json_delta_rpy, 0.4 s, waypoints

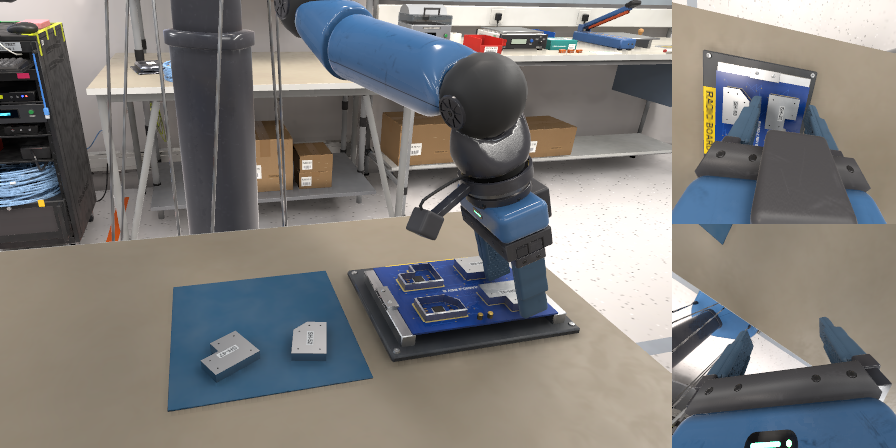R 521 68 1083, 5 4 -100, 99 -14 5, 94. L 353 630 895, -18 28 -94, 85 52 0, 63. Base. Camera 874 575 1203, -86 -25 -44, -29 96 3

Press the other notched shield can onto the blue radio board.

{"right": {"position": {"x": -0.2, "y": -0.4, "z": 0.1}}, "left": {"position": {"x": 30.4, "y": -47.2, "z": 29.0}, "rotation": {"roll": 0.0, "pitch": -0.1, "yaw": -7.6}}, "base": {"forward": -0.1, "left": 0.1, "turn_left": 0.0}}
